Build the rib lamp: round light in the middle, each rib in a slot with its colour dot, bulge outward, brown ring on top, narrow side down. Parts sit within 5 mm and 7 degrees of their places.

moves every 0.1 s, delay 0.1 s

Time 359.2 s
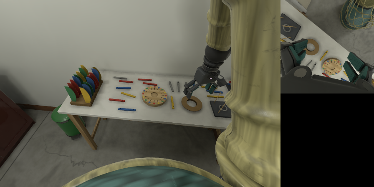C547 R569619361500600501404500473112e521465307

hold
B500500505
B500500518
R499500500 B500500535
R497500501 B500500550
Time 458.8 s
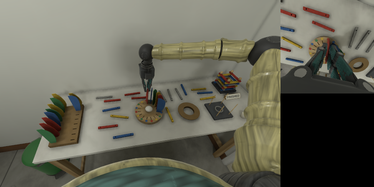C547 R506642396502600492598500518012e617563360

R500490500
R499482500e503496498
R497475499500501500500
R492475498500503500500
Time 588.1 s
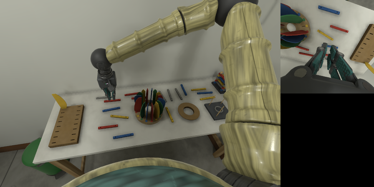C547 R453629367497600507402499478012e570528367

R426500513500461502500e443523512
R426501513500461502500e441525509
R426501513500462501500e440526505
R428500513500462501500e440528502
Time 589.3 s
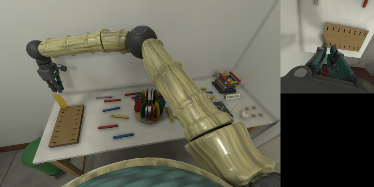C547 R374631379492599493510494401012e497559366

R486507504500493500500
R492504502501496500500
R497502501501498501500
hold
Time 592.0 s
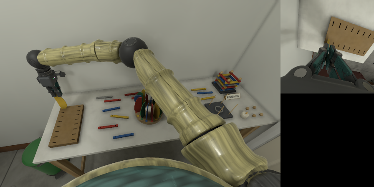C547 R369642380492600494517495402002e491566364

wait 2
R500495500
R500490500
R501482500
R502473501500501500500
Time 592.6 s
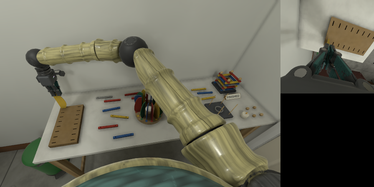C547 R369639380492600494517495402002e492563364

R505462501500503500500e507481501
R509455501500506500500e512476502
R514449501500510500500e517469502
R519446500500513500500e522465502
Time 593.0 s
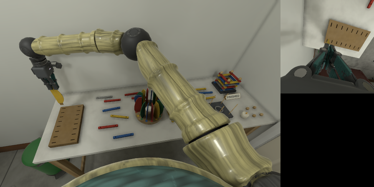C547 R372622380492600495511496401002e497552364

R525452498500516500500e528466503
R530461498500519500500e533469504
R536471497500523500500e538473505
R541480495500526500500e542474505
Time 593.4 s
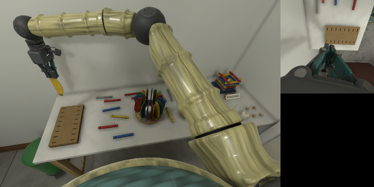C547 R384603380490599498485496401002e512538366

R547489494500529499500e546475504
R552495493500533499500e549476502
R556499492500535500500e551476499
R558500492500537500500e551475496
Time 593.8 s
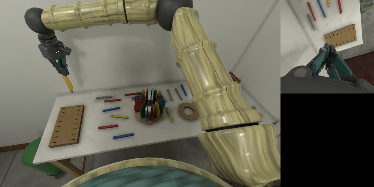C547 R402598377490600503448497415002e527530367

R559500492499538499500e549476494
R559501491499537499500e548477491
R559501491500537499500e547477488
R559500491500538499500e545479486
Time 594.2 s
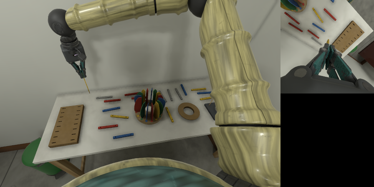C547 R430598373494599508408497461002e555516363

R559500491499538499500e544480485
R559501492499537499500e544482483
R557501492499537498500e542484482
R556501491499536498500e541487482
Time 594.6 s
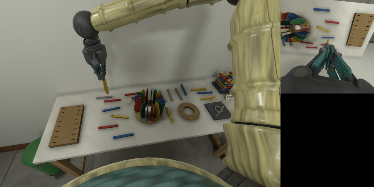C547 R453598371498600509401497510002e570510358

R551500492499533499500e539488482
R547500493500530499500e535491482
R541501494500526499500e531494484
R535501494499523499500e527496485
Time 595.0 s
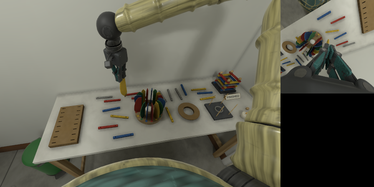C547 R477598367504600508420498560002e591505349

R530503495499520499500e522497488
R525507496499516499500e518500492
R519514498500512499500e512503496
R514523498500509499500e506507501
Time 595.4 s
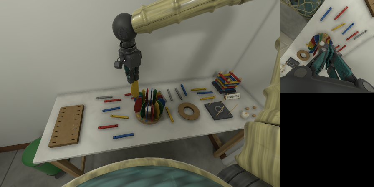C547 R489600365506600505438499578002e598504345

R508533499500506500500e500510507
R504540499500503500500e495513512
R502545499e491515515
R500545499e489517517
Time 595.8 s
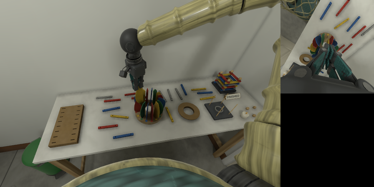C547 R493616365507600505446500584002e598510349

R500539499e490514514
R500531500e492512511
R500520500e495509507
R500511499e497505504
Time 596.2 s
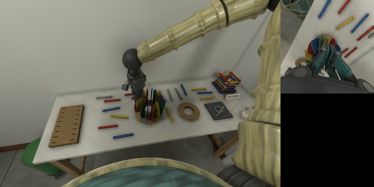C547 R494632365507600504446500584002e594516354

R499505499e499502502
hold
hold
hold
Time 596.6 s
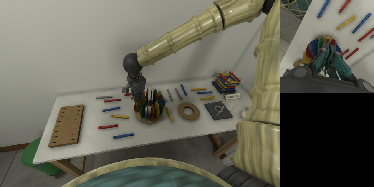C547 R493634365507600505446500584002e593516355

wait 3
R499501499
R499502498
R499504499
R500505500
R500505500
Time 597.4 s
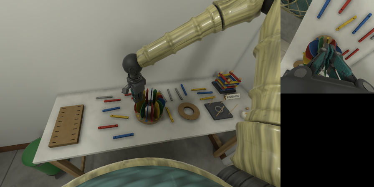C547 R493635365507600505446500584002e593516355

R500505499
R500505499
R500507500
R500509500
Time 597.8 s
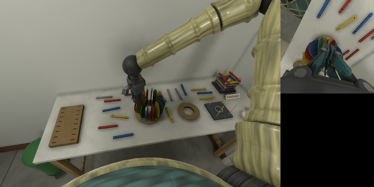C547 R493636365507600505446500584002e592516356

R501512500
R501515500
R502519500e501513506
R502521501e502515507
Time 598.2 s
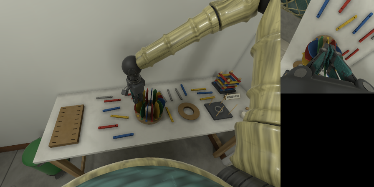C547 R493636365508599506446499584003e590516357

R503522501
R502520501
R503518500
hold
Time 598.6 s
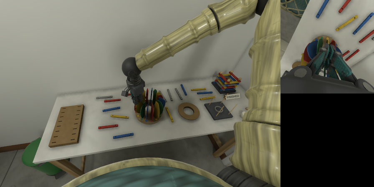C547 R492638365508600506446499584003e590518358

hold
hold
R504515502
R503513502
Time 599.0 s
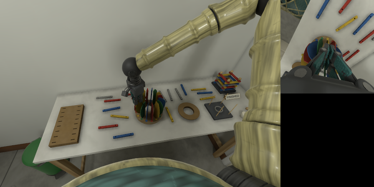C547 R492638365507600506446499584002e591518358

R503507502
R503502501
R502497501
R501494500e500498499
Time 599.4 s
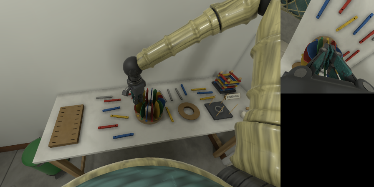C547 R493638364506600504446500584002e592518356

R499494499
R499497499
hold
hold
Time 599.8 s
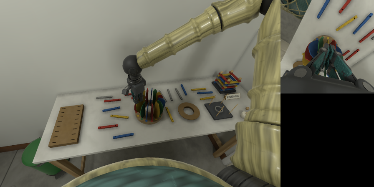C547 R493636364507600505446500584002e592517356

R500500500
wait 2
R498502499
R495504497
R496504498
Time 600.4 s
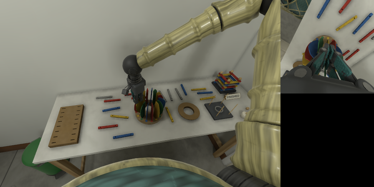C547 R492636364507600505446500584002e591517356

hold
R500501500
R500502499
R499503499
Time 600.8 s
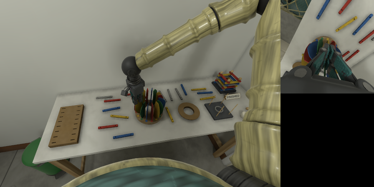C547 R492637364507600505446500584002e591517357

R499504500
R500504500
R500505500
R500507500
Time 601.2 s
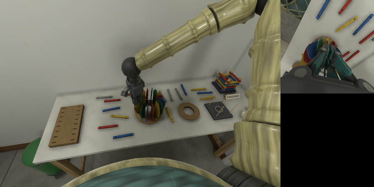C547 R492638364507600505446500584002e590517357

R501508500
hold
hold
R501508501
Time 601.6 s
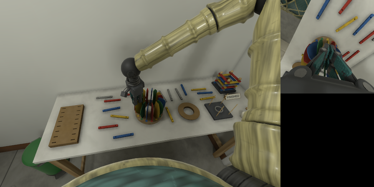C547 R492638364508600506446500584002e589517357

hold
R501507501
R502502500e506505501
R502497500
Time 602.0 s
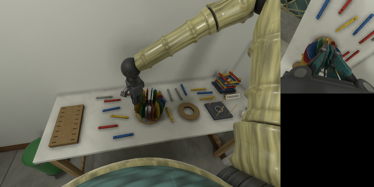C547 R492638364508600505446500584002e589517357

R501496500
hold
R499500499
R500502500
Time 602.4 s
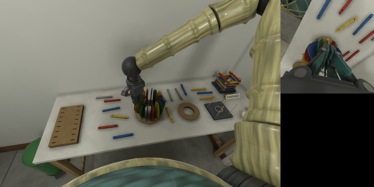C547 R492637364507600505446500584002e591517357

R500503500
R500503500
R499504499
R500505499
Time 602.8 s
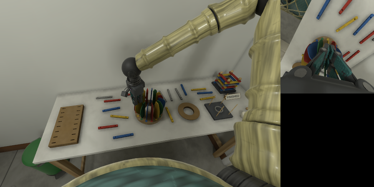C547 R492638364507600505446500584002e590517357

R500507500
R501508501
hold
R501508500
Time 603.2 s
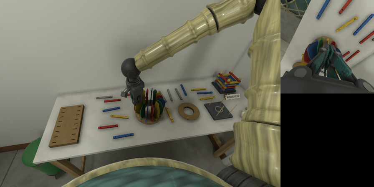C547 R492639364508600505446500584002e589517358

hold
hold
R500502502
R500496503e506503499
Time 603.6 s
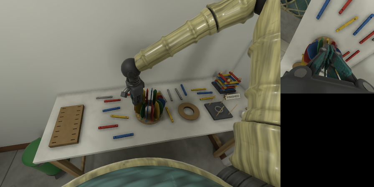C547 R492639364508600505446500584002e589517358

hold
hold
R499500499
R499502500
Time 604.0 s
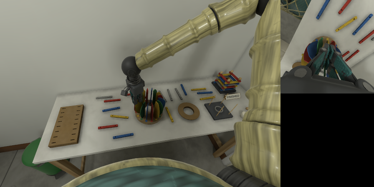C547 R492637364507600505446500584002e591518357

R500503500
R500503500
R500505499
R500507500
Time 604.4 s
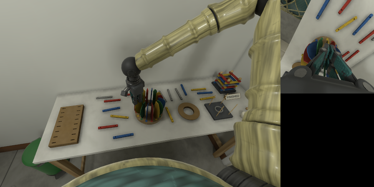C547 R492638364507600505446500584002e590518357

R500508500
R501509500
R501510500
hold
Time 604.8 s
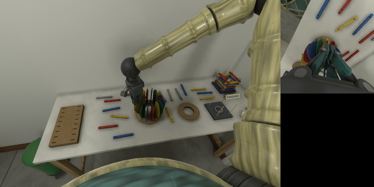C547 R491638364508600506446499584002e589517358

hold
R500503500
R500498499
R500497498
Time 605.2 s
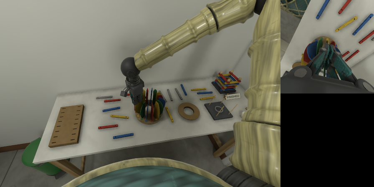C547 R491638364508600505446500584002e589517357

R499498498
R499501499
hold
R500503500
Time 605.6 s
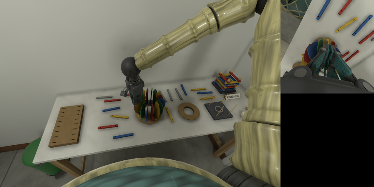C547 R491638363507600505446500584002e590517357

R500503500e501504502
R500504500
R500504500
R500504500
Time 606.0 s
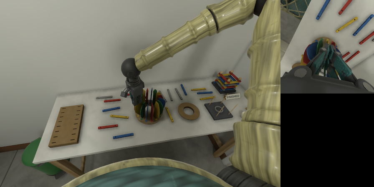C547 R491639363507600504446500584002e590518357

R499503500
R499502500
hold
hold
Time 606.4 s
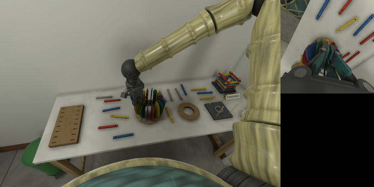C547 R491641364507600505446500584002e589518358

hold
R500502499
R500505500
R500506500
R500508500
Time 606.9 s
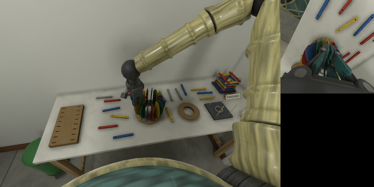C547 R491641364507600505446500584002e588518359

R500510500
R500511500
hold
hold
R501507500
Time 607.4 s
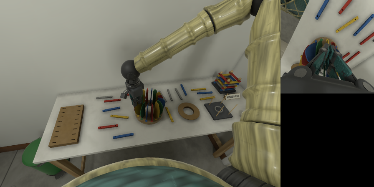C547 R491641364507600505446500584002e588518359

R500503500e504505501
R501501501499500501500
R502500501498500503500
R504500502498501503500
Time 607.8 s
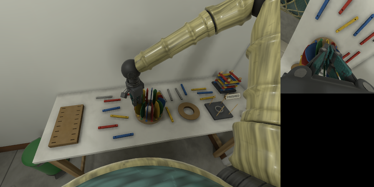C547 R491641364507600504446500584002e590519358

R504499502498500503500
R503499502498500503500
R502500501498500502500
R501502500499500501500
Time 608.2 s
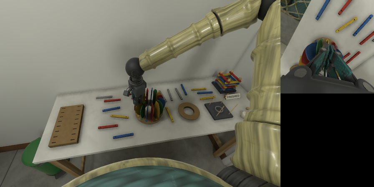C547 R493640365502600501446500584002e596522357

R500503500
R500504500
R500504500
R500503500
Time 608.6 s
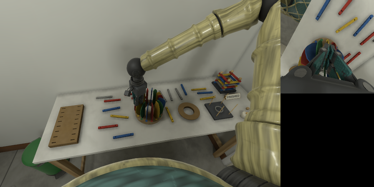C547 R493642365501600500446500584002e596522357

R499502500
R499502500
hold
R500502500
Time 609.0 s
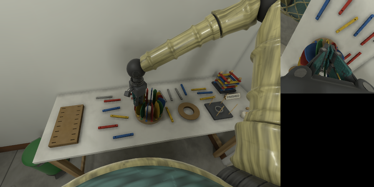C547 R493642365501600501446500584002e595522358

hold
R500502500500500501510
R500502500500500500506
R500502500500500500500
